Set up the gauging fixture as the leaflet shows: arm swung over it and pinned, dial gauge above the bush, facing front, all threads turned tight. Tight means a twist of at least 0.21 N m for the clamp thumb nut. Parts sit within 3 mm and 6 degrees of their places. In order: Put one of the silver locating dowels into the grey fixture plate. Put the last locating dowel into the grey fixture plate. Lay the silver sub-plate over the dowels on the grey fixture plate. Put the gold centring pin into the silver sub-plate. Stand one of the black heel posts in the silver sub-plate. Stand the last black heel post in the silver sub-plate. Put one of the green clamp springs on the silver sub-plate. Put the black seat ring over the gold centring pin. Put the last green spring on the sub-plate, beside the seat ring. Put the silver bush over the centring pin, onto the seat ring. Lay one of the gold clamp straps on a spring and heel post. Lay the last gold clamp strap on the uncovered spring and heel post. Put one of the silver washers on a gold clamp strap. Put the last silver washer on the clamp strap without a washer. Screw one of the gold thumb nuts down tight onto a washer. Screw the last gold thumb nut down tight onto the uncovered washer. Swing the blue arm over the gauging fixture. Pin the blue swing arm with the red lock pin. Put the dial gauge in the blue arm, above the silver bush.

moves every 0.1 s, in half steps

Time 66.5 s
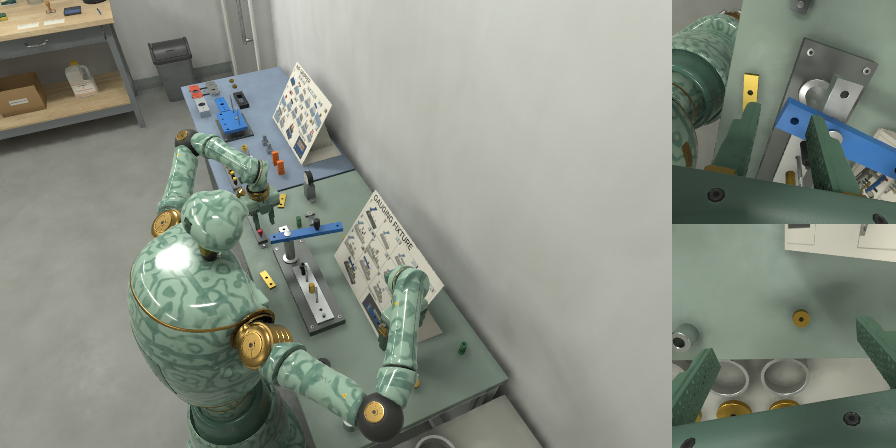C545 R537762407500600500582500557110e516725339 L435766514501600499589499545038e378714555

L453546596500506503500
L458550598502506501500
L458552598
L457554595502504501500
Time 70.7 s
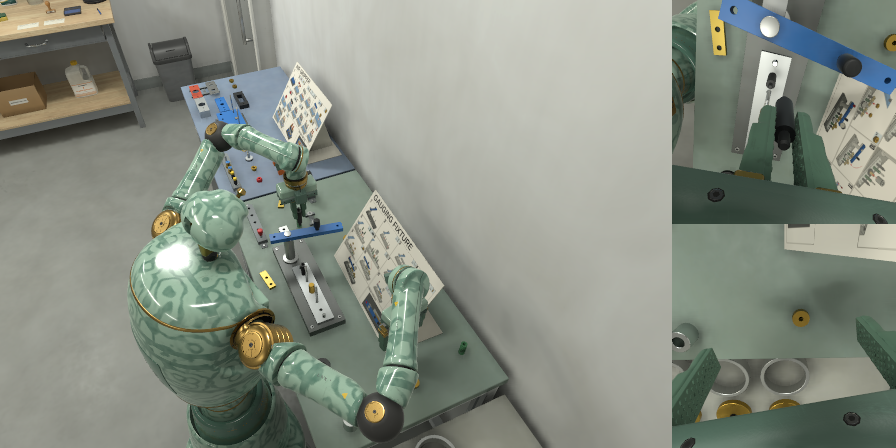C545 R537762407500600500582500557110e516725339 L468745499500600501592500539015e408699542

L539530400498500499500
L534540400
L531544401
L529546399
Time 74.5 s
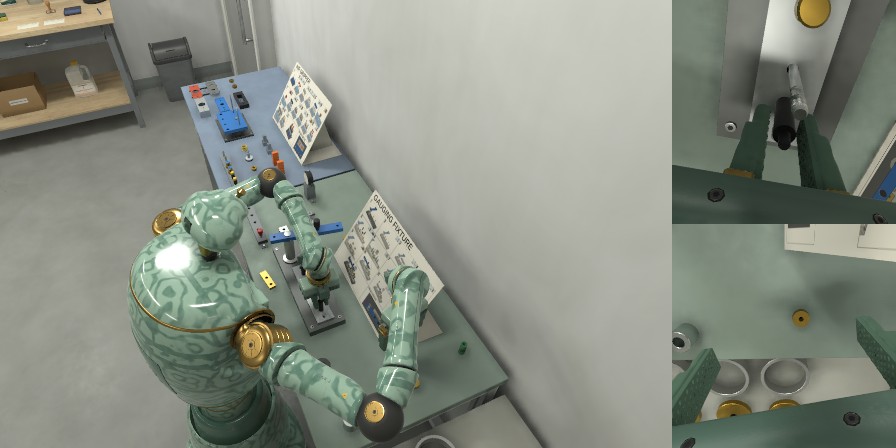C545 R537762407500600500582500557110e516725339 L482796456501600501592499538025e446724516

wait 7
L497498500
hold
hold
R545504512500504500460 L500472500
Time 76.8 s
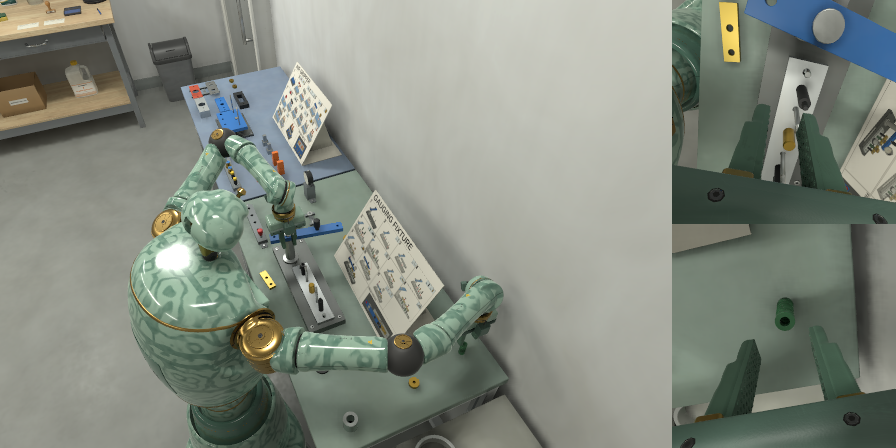C545 R588794420499600500592501538041e531731376 L456768496501600500592499539024e408708546

R500524497501502498500 L436484592
L435484594
R499500502 L436484595
L436486595
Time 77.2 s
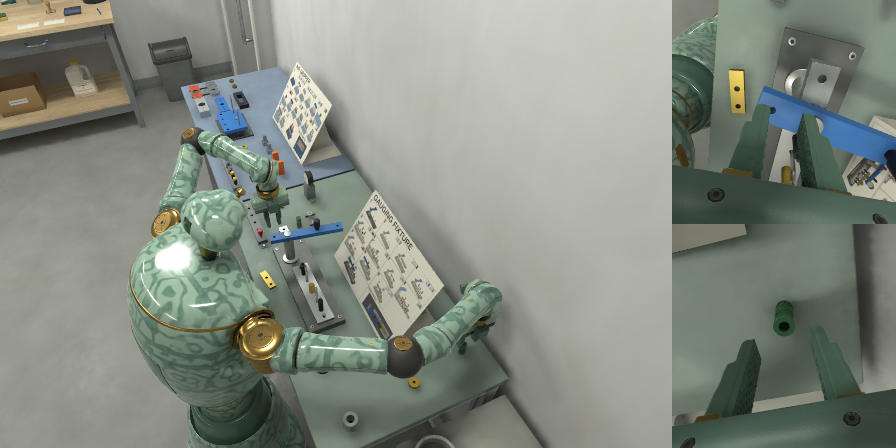C545 R588795420500600500592500538041e532733375 L442765515501600499592499538024e383712554

L437486594
R498498499 L436484595
L436484595
L436486595
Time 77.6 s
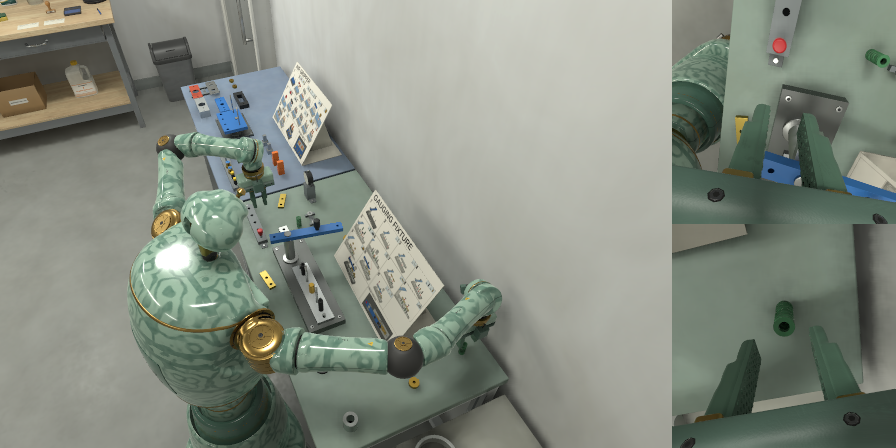C545 R588795420500600500592500538041e532733375 L429761535501600499592499538024e362719554

L437488594
L439500592
L444510583
L464512553
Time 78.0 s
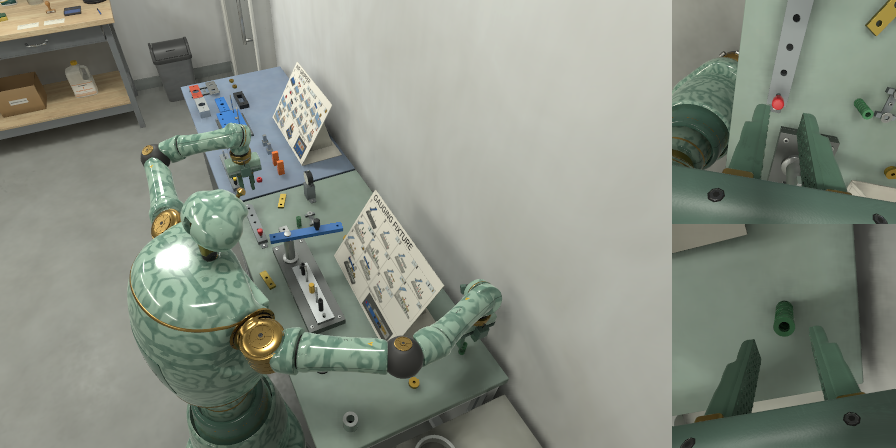C545 R588795420500600500592500538041e532733375 L417762553501600499592499539024e348726551

L485506521
hold
hold
hold
hold
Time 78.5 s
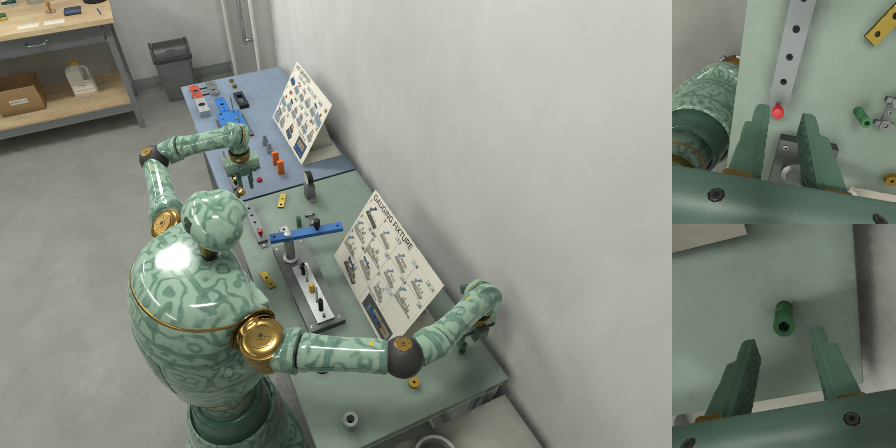C545 R588795420500600500592500538041e532733375 L416762554500600500592500538024e347727551

hold
R499498502
hold
hold
hold
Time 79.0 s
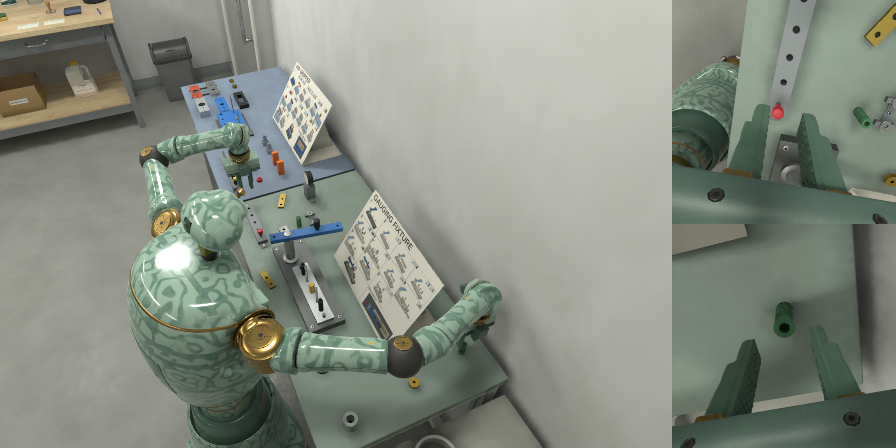C545 R588795420500600500592500538041e532733376 L416762554500600500592500538024e347727551

R499520502
R499538504
R499540504
R499530502
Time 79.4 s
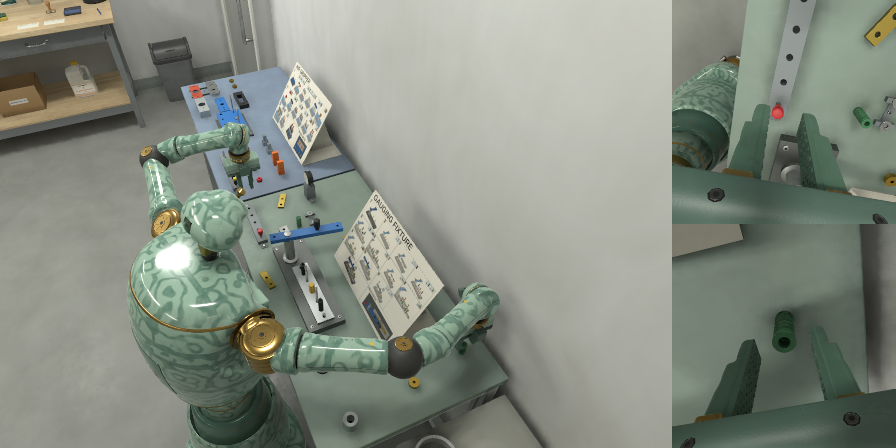C545 R588801421500600500592500538041e532736377 L416762554500600500592500538024e347727551

R500526500 L498498499
R500522500
R500514500
hold
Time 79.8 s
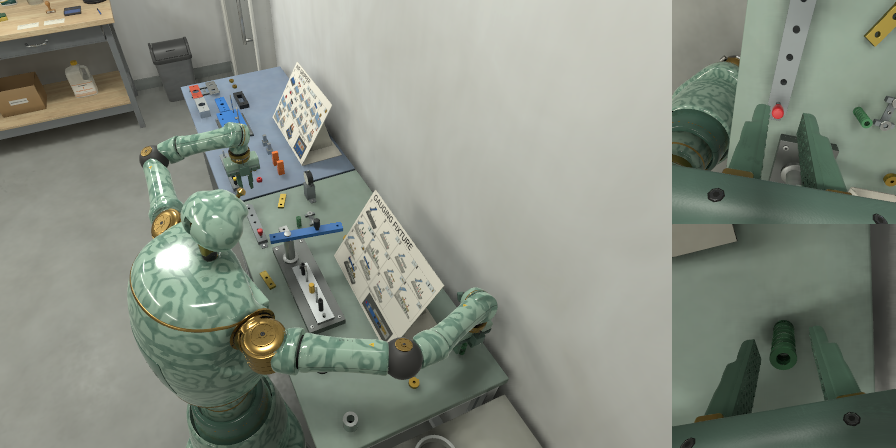C545 R588806421500600500592500538041e532738377 L416762554500600500592500538024e347727551

hold
R498498499500500500460
hold
hold
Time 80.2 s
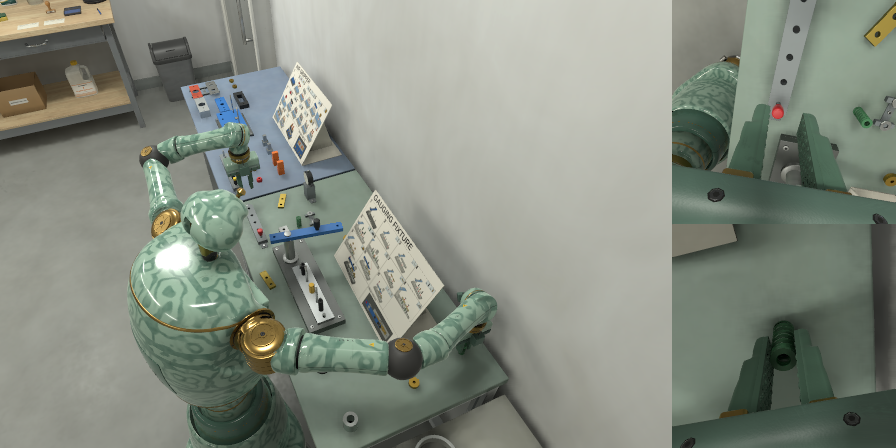C545 R588806421500600500592500538018e532738377 L416762554500600500592500538024e347727551

hold
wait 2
R500460500
R500422500
R500400500
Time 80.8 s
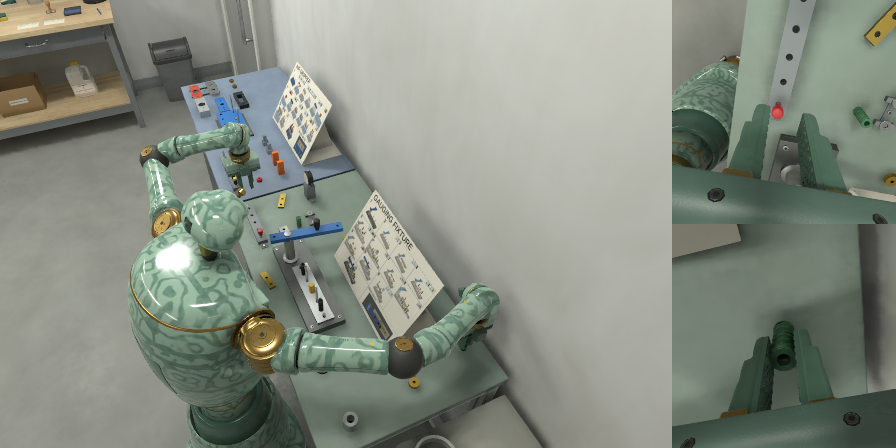C545 R588798421500600500592500538018e532734376 L416762554500600500592500538024e347727551

R498394499
R496392499
R487394497
R464402493
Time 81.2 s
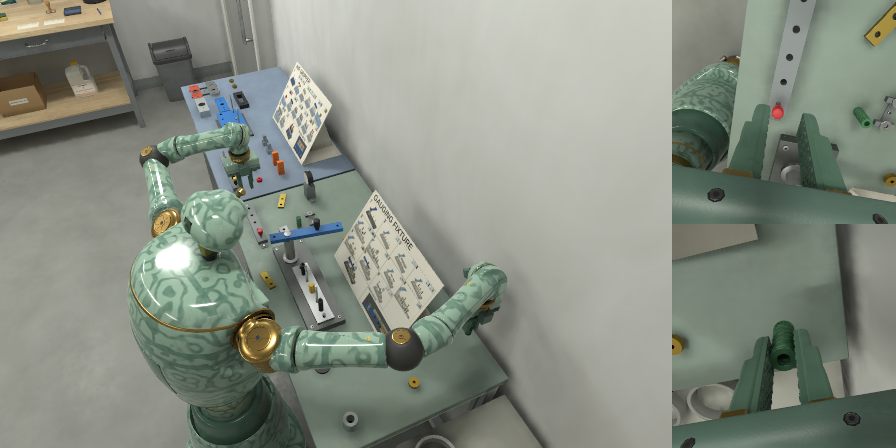C545 R588778421500600500592500538018e530723375 L416762554500600500592500538024e347727551

R442414488
R419440482500500500500
R403466479
R394486477
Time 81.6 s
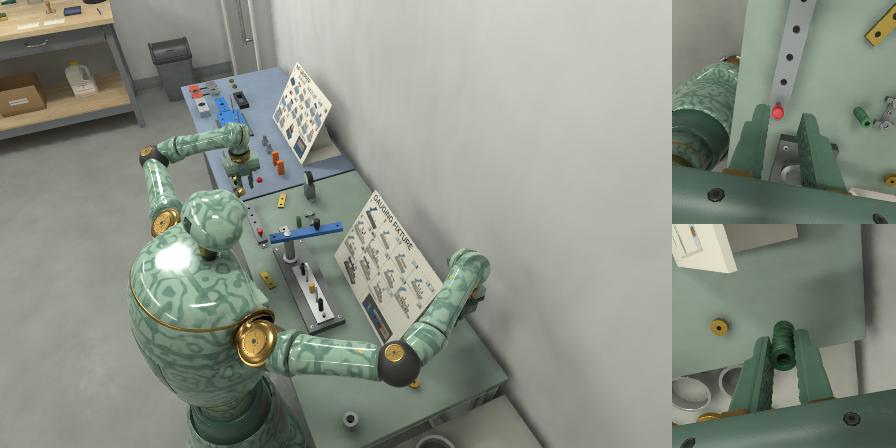C545 R571762418501600500592499538018e526718361 L416762554500600500592500538024e347727551

R393494478
R391498484
R390502491499500502500
R391504508
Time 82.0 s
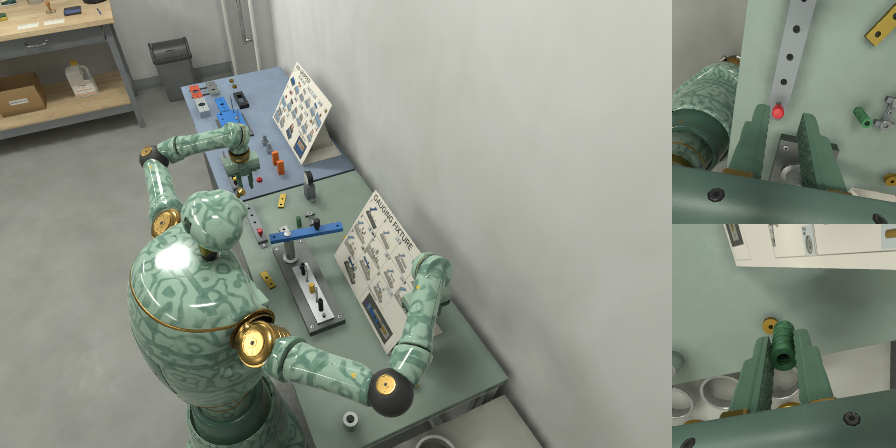C545 R549761415501600500592499538018e521721349 L416762554500600500592500538024e347727551

R394506524
R402508543
R407508558
R415508570e524484559
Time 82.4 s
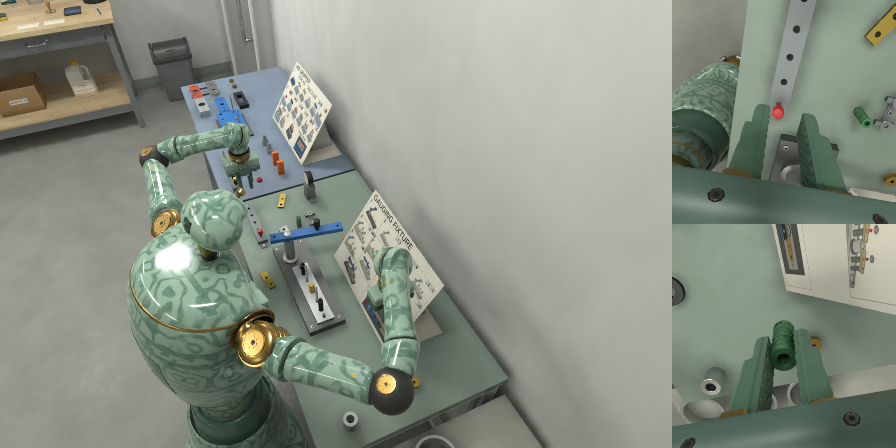C545 R528762423501600499592500538018e523720352 L416762554500600500592500538024e347727551

R422510578e525480570
R424510582503500503500e523480582
R422510581e521486590
R423510579
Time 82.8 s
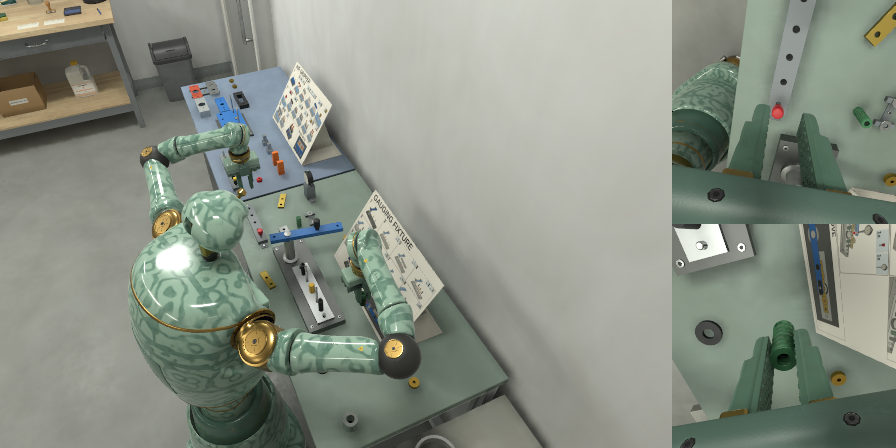C545 R512764440500600499592500538018e528716370 L416762554500600500592500538024e347727551

R425512581
R424512582
R424510582
R424510582
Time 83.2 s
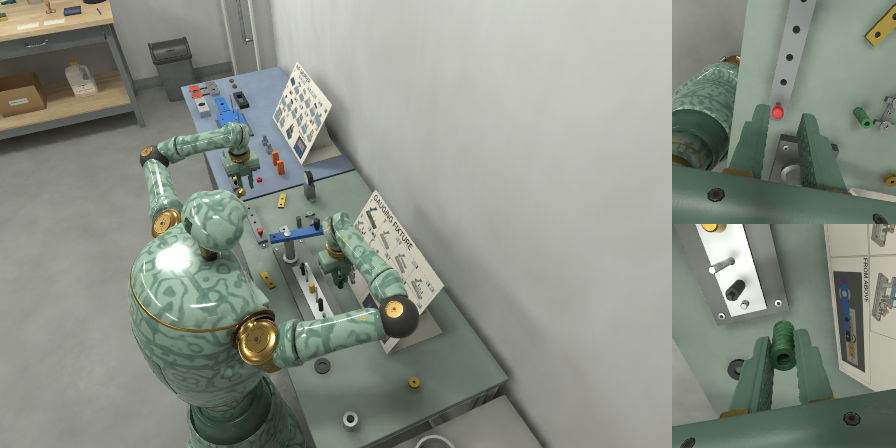C545 R496767457500600499592500538018e529715393 L416762554500600500592500538024e347727551

R424510582
R424510582
R422514581
R426524576
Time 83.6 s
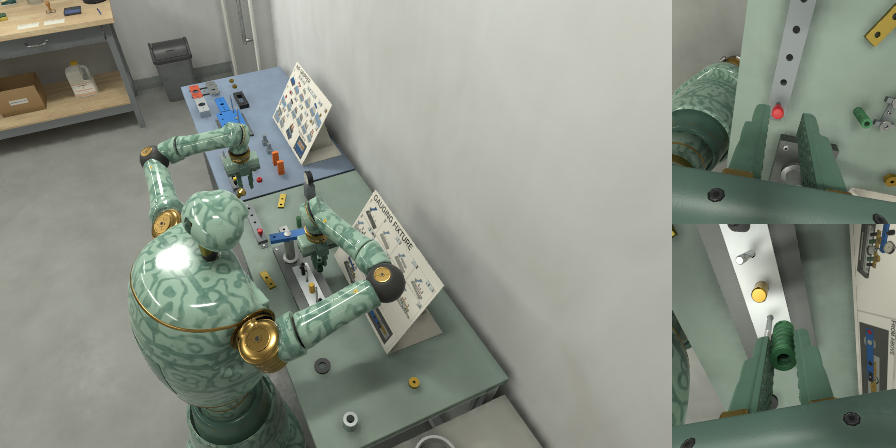C545 R480769474501600499592500538018e523715416 L416762554500600500592500538024e347727551

R435532568
R458524543
hold
R496502502
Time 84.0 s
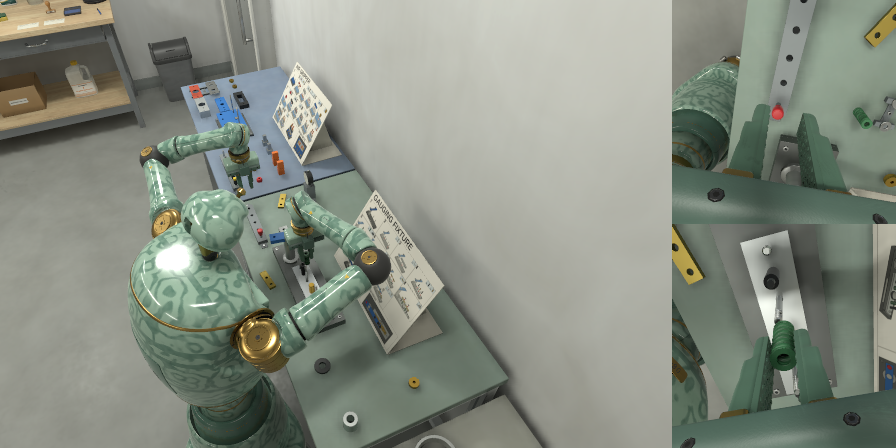C545 R472774483501600499592500538018e517717427 L416762554500600500592500538024e347727551

R498500499502500501500
hold
R497504500
R496508499
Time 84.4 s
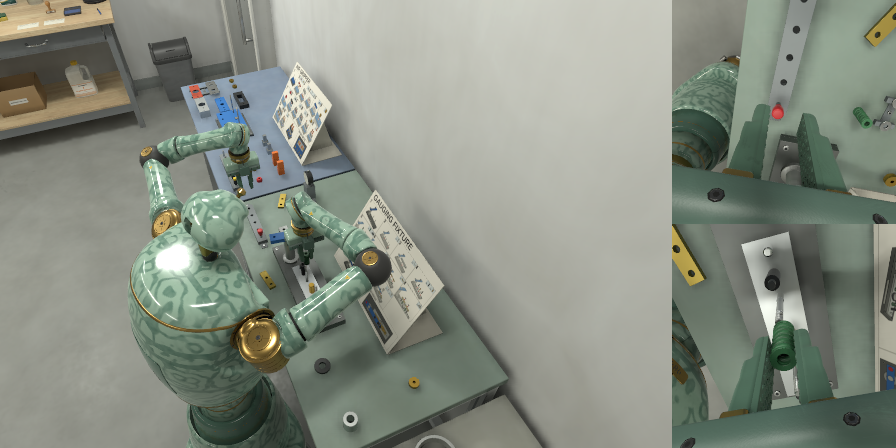C545 R471774483500600500592500538018e518718427 L416762554500600500592500538024e347727551

R494510498
R493510499
R496510499502500501500
R498508499
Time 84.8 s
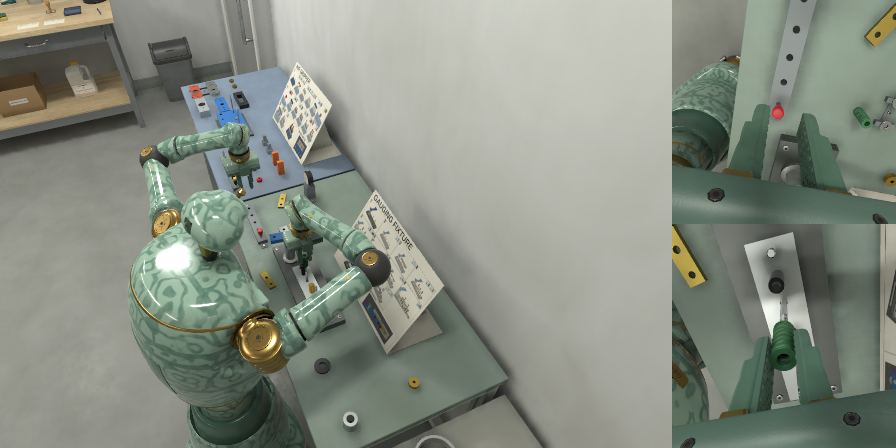C545 R470777483500600500592500538018e518719428 L416762554500600500592500538024e347727551

R500506500
R500504500
R500506500
R500510500
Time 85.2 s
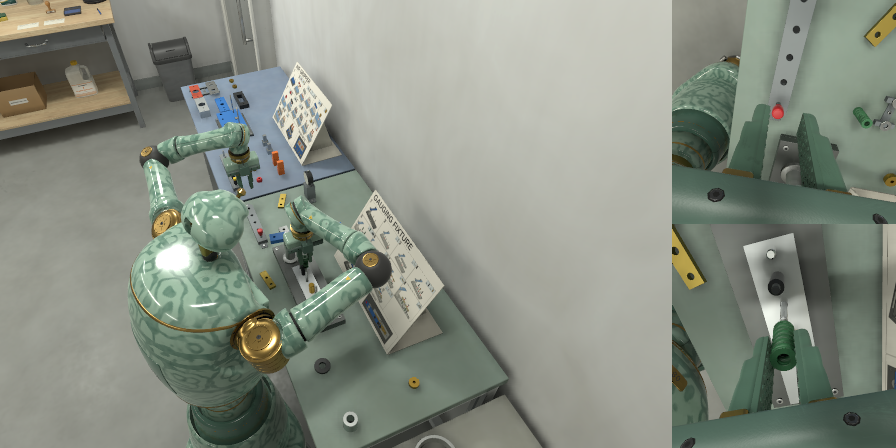C545 R470778483499600500592500538018e518720428 L416762554500600500592500538024e347727551

R498510499
R498510499
R498510499
R498512499
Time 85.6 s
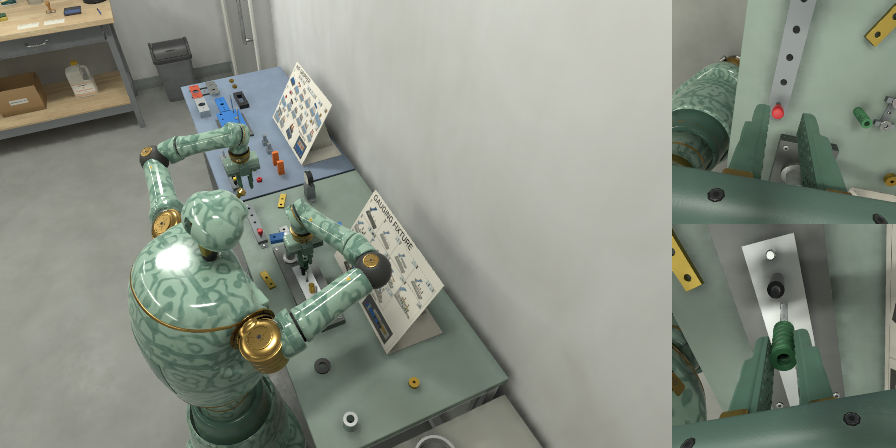C545 R470780483500600500592500538018e518722428 L416762554500600500592500538024e347727551

R500512500
R500510500
R500508500
R498508499
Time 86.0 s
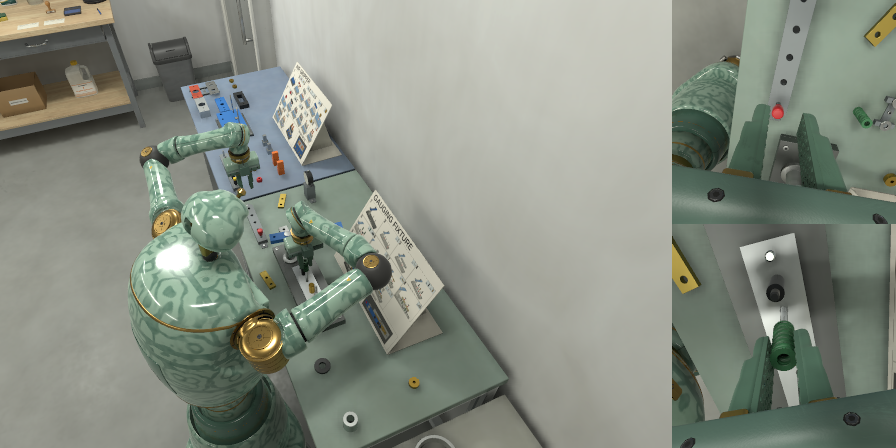C545 R470783484500600500592500538018e518723428 L416762554500600500592500538024e347727551

R500508497
R500506497
R500506500
R500508500
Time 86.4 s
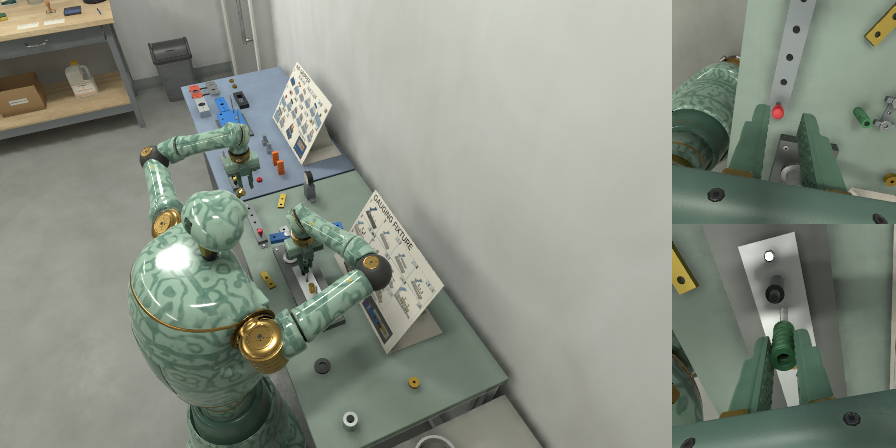C545 R470785483500600500592500538018e518724429 L416762554500600500592500538024e347727551

R498510499
R498510499
R498510499
R500510500
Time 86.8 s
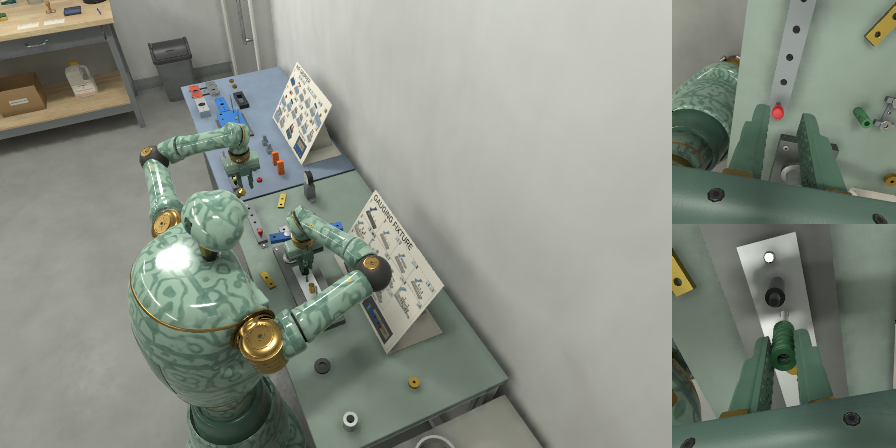C545 R470787483500600500592500538018e518726429 L416762554500600500592500538024e347727551

R500510500
R500510500
R498510499
R500510497
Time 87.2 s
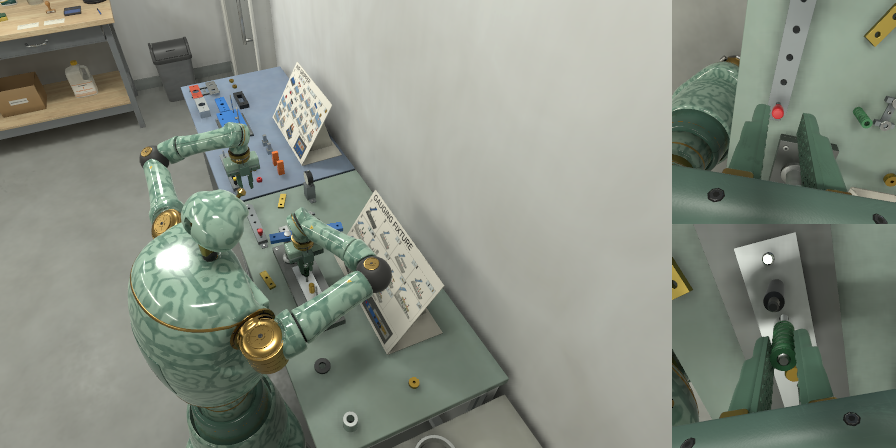C545 R470789484500600500592500538018e518727429 L416762554500600500592500538024e347727551

R500510497
R500510500
R500512500
R498512499
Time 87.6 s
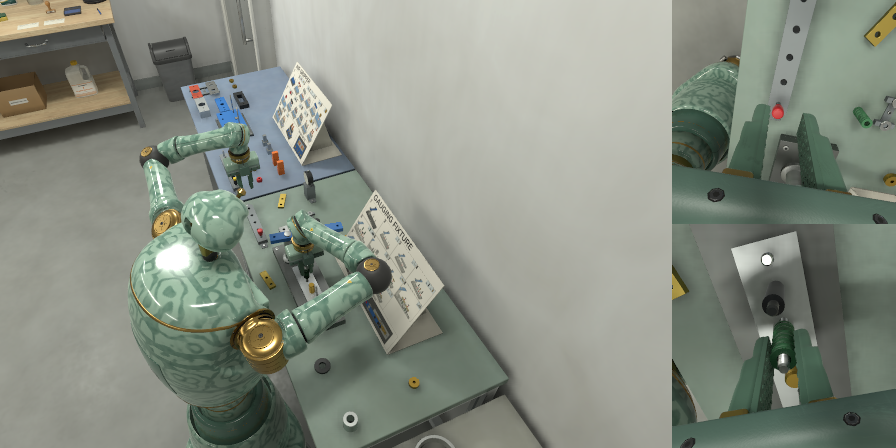C545 R471792483500600500592500538018e519729429 L416762554500600500592500538024e347727551

R498510499
R498510499
R500510500
R500510500
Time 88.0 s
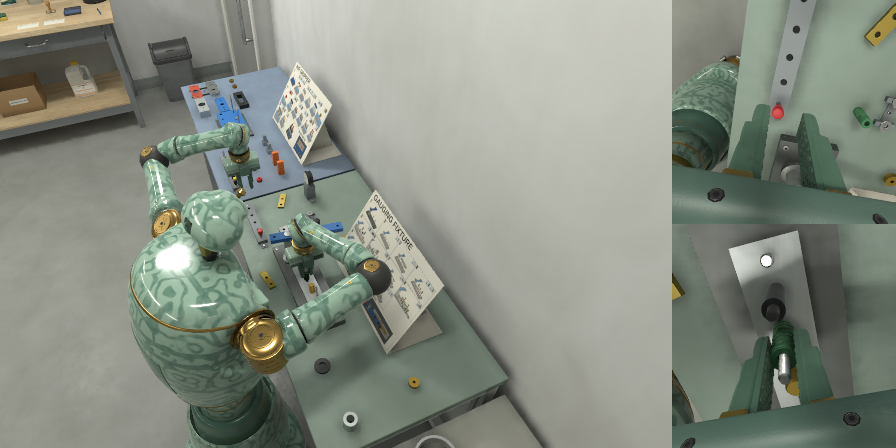C545 R470795483500600500592500538018e519730429 L416762554500600500592500538024e347727551

R498510499
R498510499
R498510499
hold
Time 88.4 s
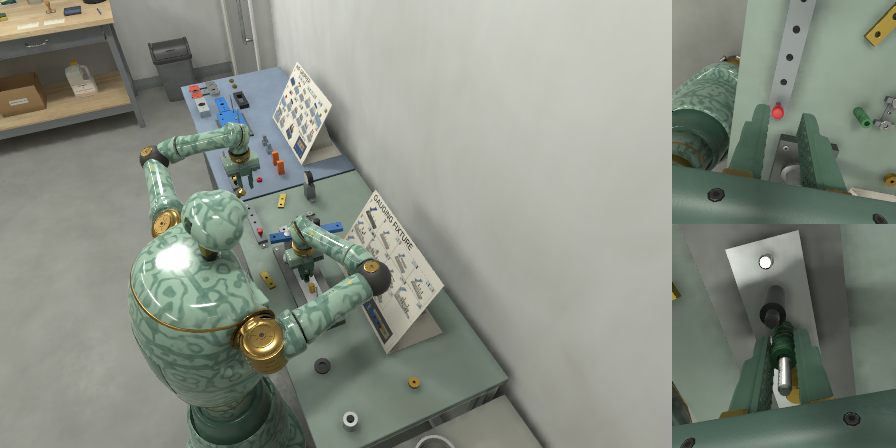C545 R470797483500600500592500538018e519732430 L416762554500600500592500538024e347727551

R500500500500500500510
R500500500500500500509
hold
hold
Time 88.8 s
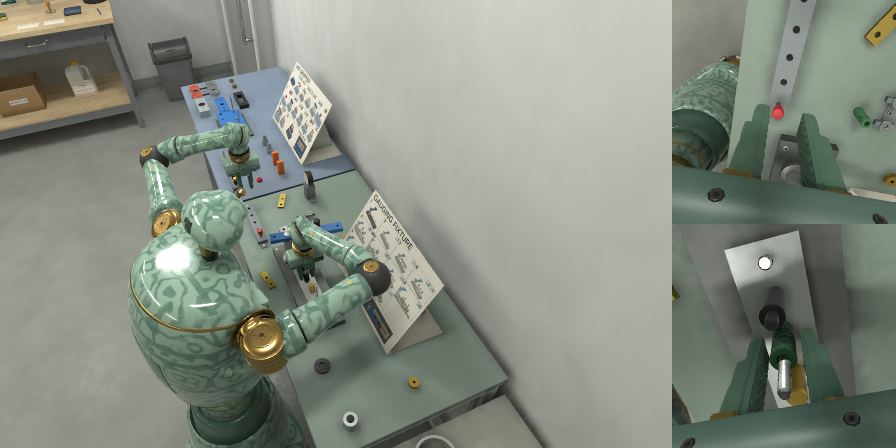C545 R470797484500600500592500538027e518732430 L416762554500600500592500538024e347727551

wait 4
R500500497
hold
hold
R501468498
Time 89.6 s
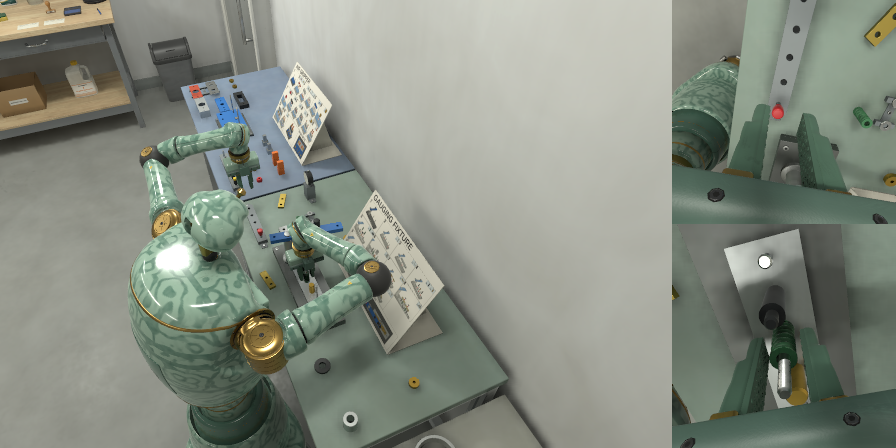C545 R470797483500600500592500538027e519732430 L416762554500600500592500538024e347727551

R501436498
R501410496500498500500
R507400488500496500540
R532420462498496499540
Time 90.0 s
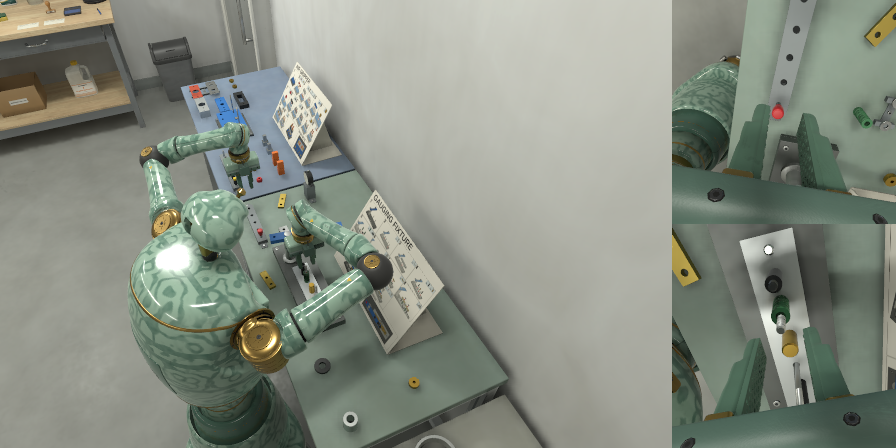C545 R472778481500600501592500540048e519721427 L416762554500600500592500538024e347727551

R554450433498494499538
R568480416
R573498410499496502500
R571508408
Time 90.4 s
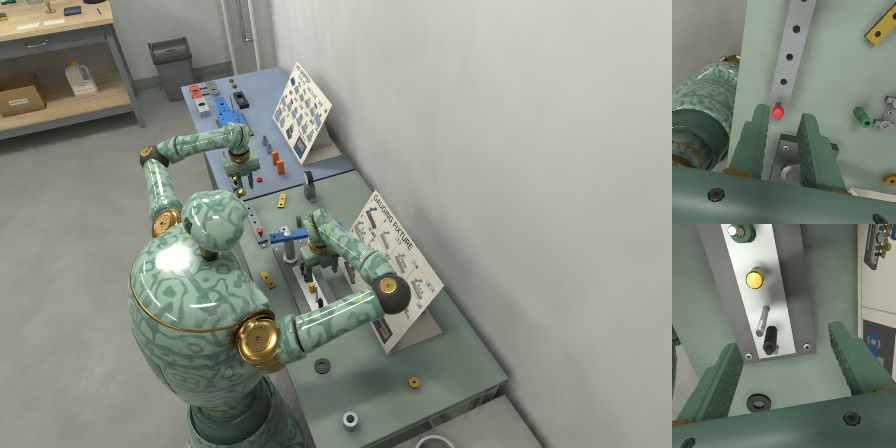C545 R486774464499600501590500543070e527717407 L416762554500600500592500538024e347727551

R571512408498496499500
R571516408498496499500
R572522411498496499500
R565540419498496499500
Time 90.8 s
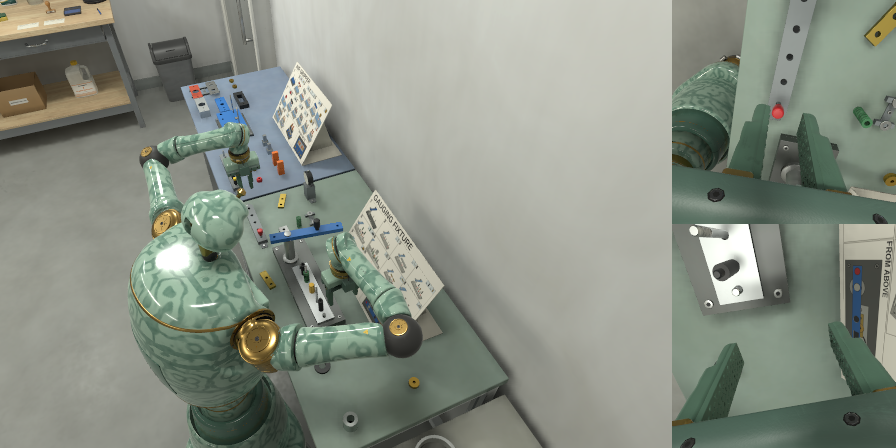C545 R500777448500600501589500545070e530720381 L416762554500600500592500538024e347727551

R555560428497496500500
R540584450497496500500
R522594471498496499500
R509564486
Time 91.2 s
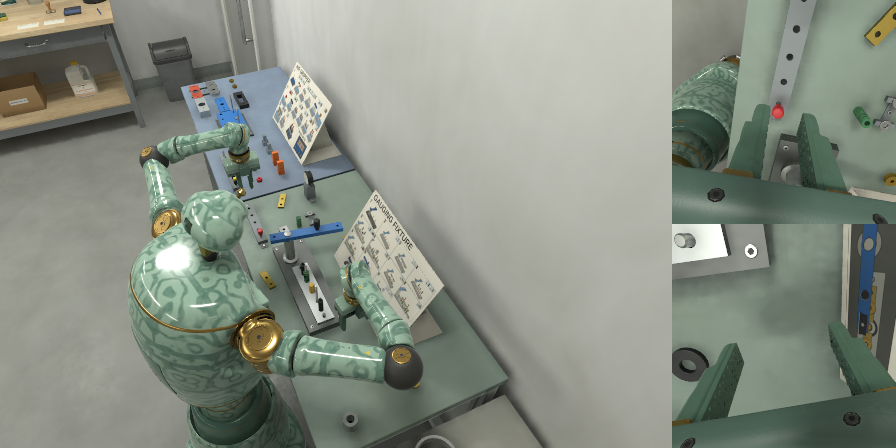C545 R509793437499600500588501548070e530729367 L416762554500600500592500538024e347727551

hold
R498502499
hold
hold
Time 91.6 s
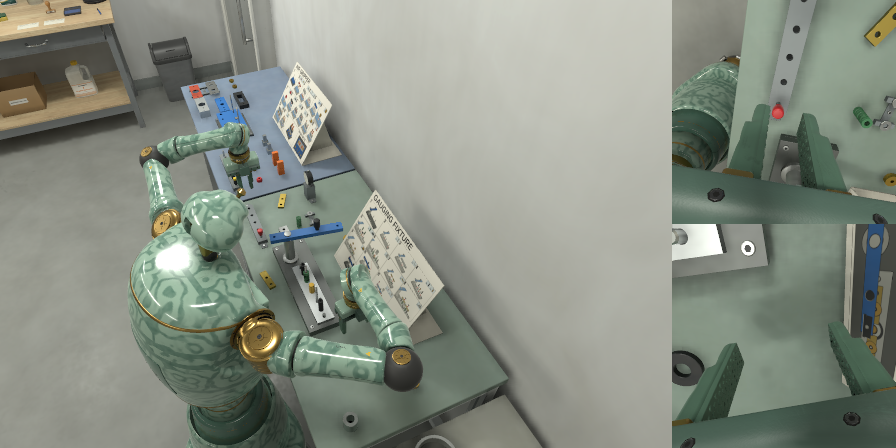C545 R509796436500600500588500548070e530730367 L416762554500600500592500538024e347727551

B498505495
B493513485
R497498500 B489522473
B486530464
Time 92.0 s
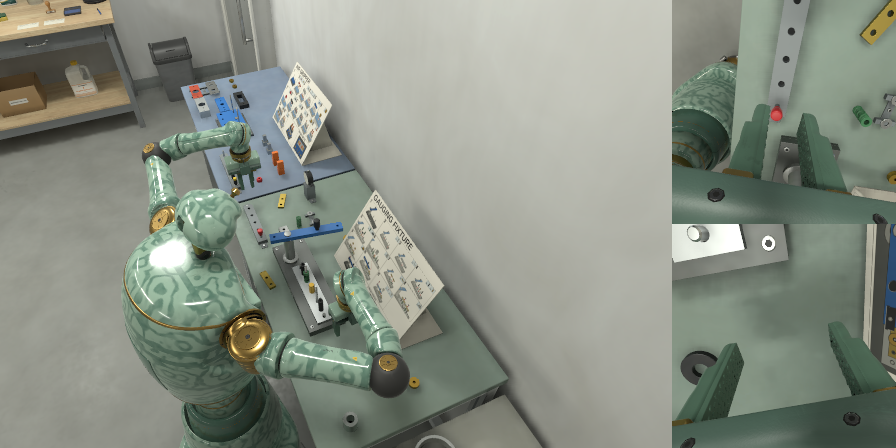C545 R503796433500600500590500543070e522730364 L417762556500600500594500533024e347727555

B484536457
B482539452
B482540452
B483538454
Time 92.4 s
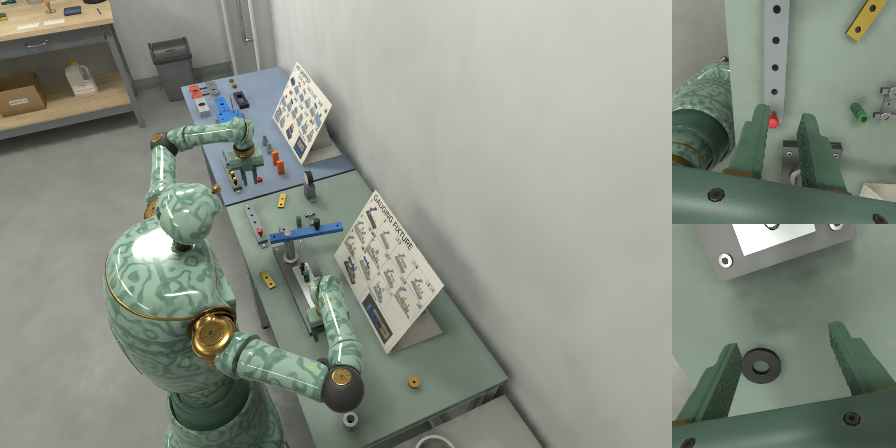C545 R488796427500600500595500530070e498730356 L419762561500600500598500520024e350727570

B484534459
B487527468
B491518478
B496509489
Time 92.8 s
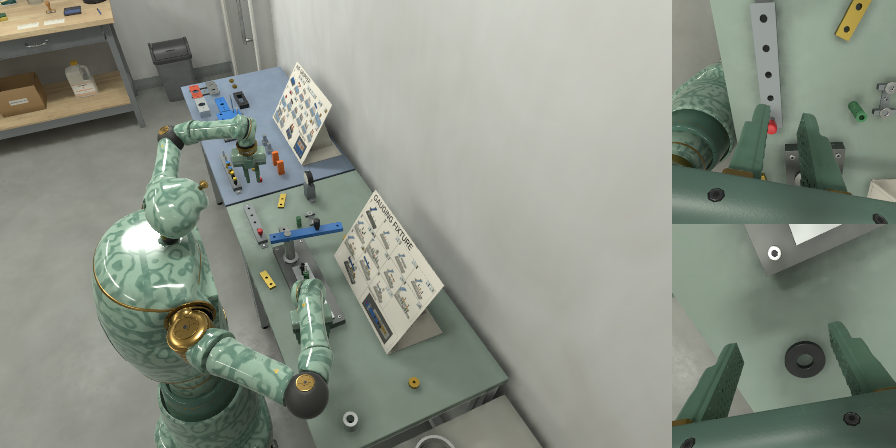C545 R478796425500600500598500522070e480730353 L421762564500600499599500512024e354727579

hold
hold
hold
hold
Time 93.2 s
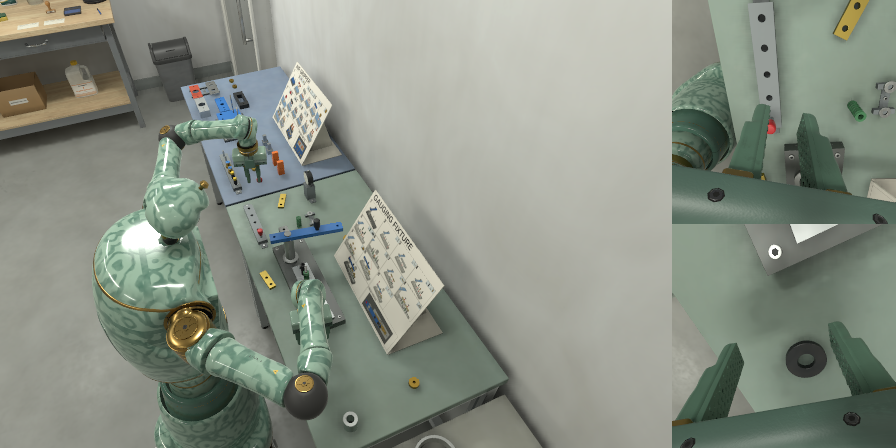C545 R478796425500600500598500521070e479730353 L422762564500600500599500511024e354727580

R510510472
R521524442
R523536434
R519540443
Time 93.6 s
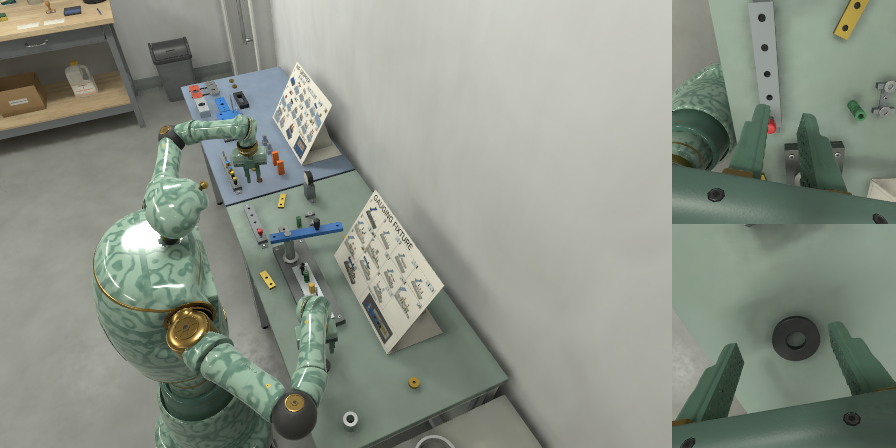C545 R482802414500600501598500522070e473733344 L422762564500600500599500511024e354727580

R512526468
hold
R500500500
hold
R500502500
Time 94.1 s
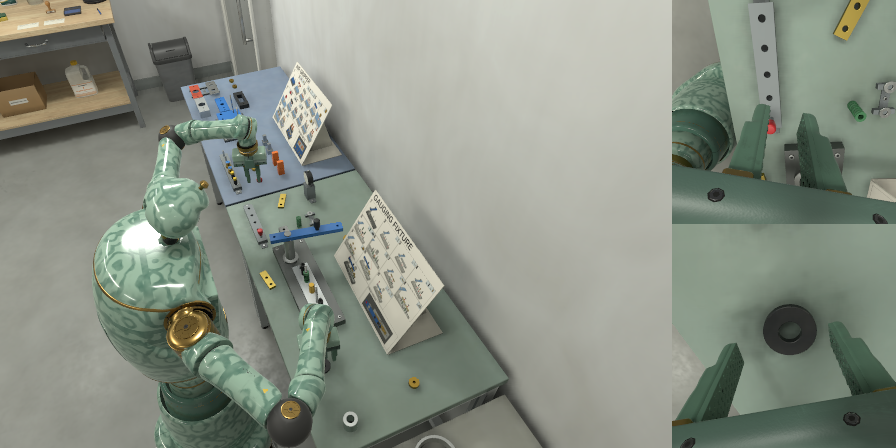C545 R483804411500600500598500522070e471735341 L422762564500600500599500511024e354727580

R503516497
R508530497
R505534498
R503526499
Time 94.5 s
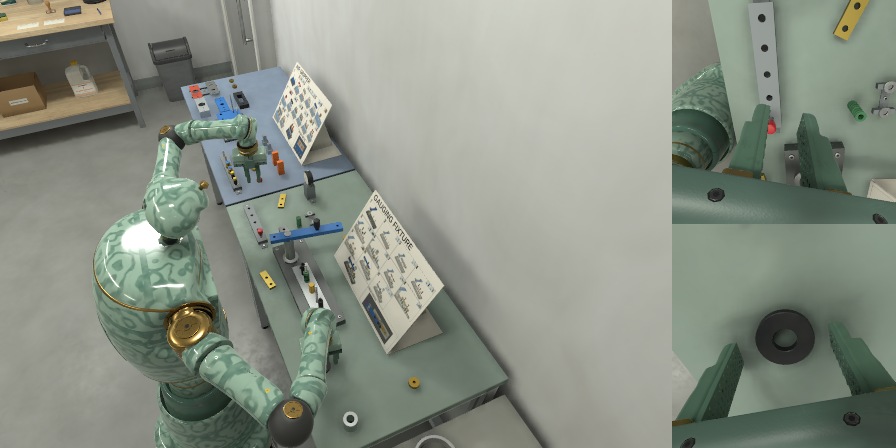C545 R484810411500600500598500522070e472737342 L422762564500600500599500511024e354727580

R498514499
hold
hold
R500498500
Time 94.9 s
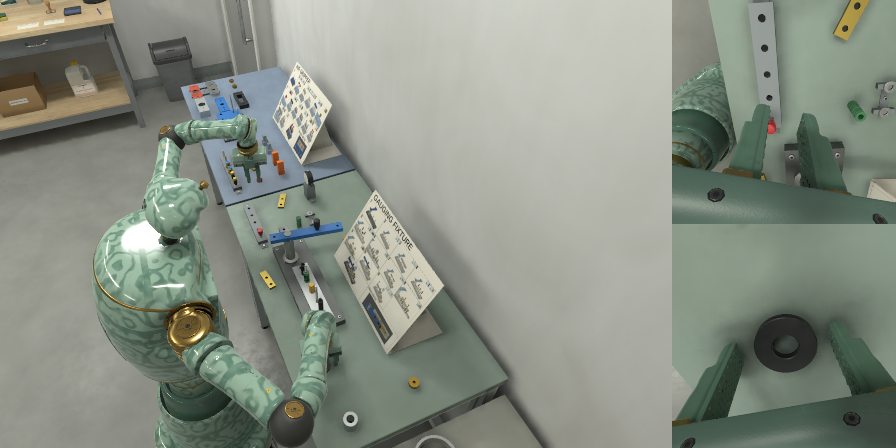C545 R484812411500600500598500521070e472737342 L422762564500600500599500511024e354727580

R500498500500500500460
R500498500500500500460
R500500500500500500460
R500500500500500500490
R500500500500500500490
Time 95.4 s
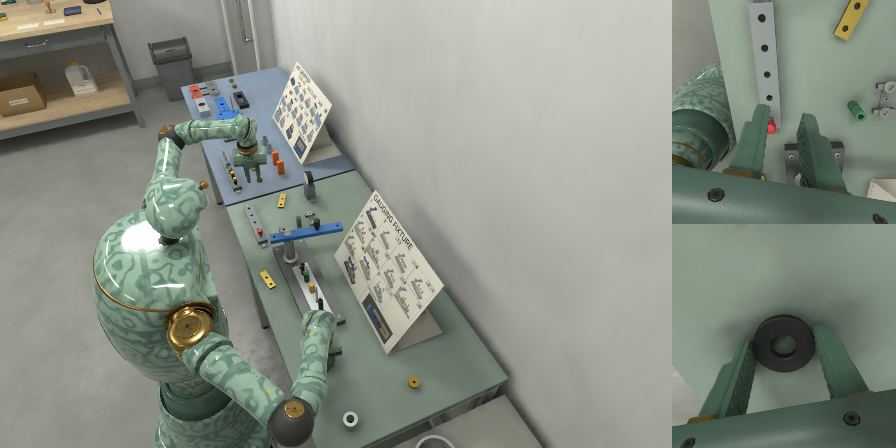C545 R484812411500600500598500521047e472737342 L422762564500600500599500511024e354727580

R500500500500500500490
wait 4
R493464510
R486430527
R472418549
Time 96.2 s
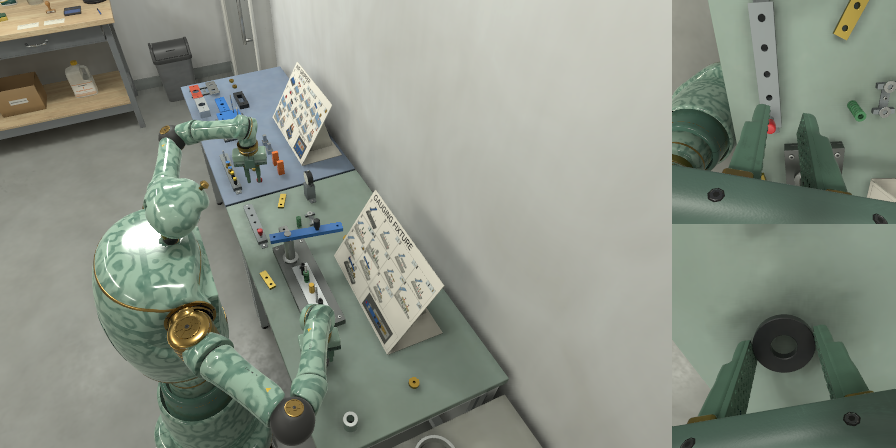C545 R483804414500600500598500521047e473735343 L422762564500600500599500511024e354727580

R464422567500500500500
R460426576e541458571
R459426578
R457428577
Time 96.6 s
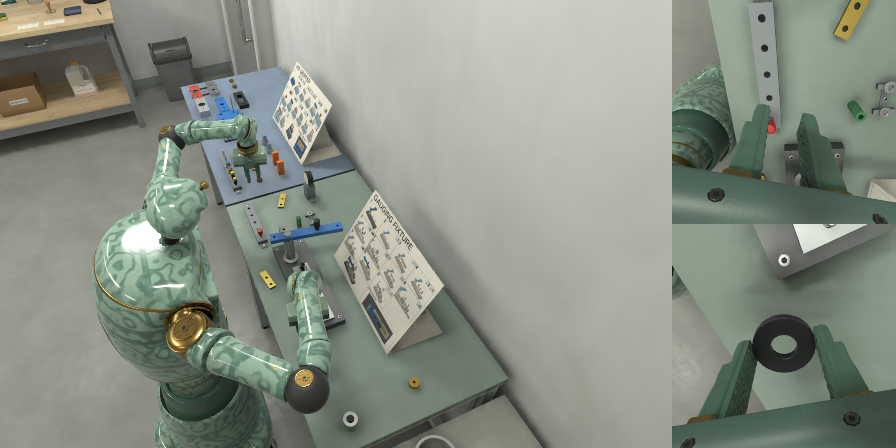C545 R475788429500600500598500521047e481726357 L422762564500600500599500511024e354727580

R459428578
R463432584
R469440591
R486462601
